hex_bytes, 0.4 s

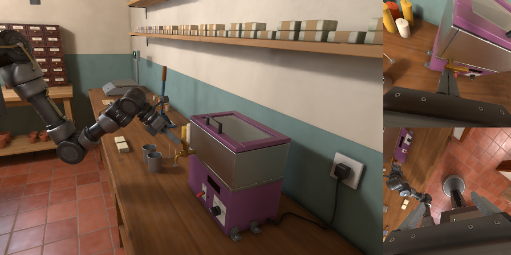R -350 -58 517, 0 100 0, -35 0 -94, 110. L -44 368 817, 70 71 8, 33 -22 -92, 0. Camera 592, 1 36 93, 100 -3 0

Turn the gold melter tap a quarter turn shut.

7FC7FE7FC8008008010006678A147C7F781D8005F4
